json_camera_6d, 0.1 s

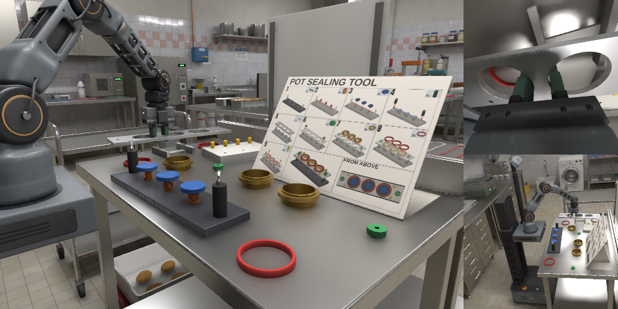R -246 -58 1073, 0 97 23, 84 -13 53, 27. Base. Camera 273, -1 -97 -24
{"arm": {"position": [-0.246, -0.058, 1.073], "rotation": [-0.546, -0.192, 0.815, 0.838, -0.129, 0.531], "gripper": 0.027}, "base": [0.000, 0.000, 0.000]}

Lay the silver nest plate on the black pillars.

{"arm": {"position": [-0.239, -0.065, 1.036], "rotation": [-0.416, -0.213, 0.884, 0.909, -0.107, 0.403], "gripper": 0.000}, "base": [0.000, 0.000, 0.000]}
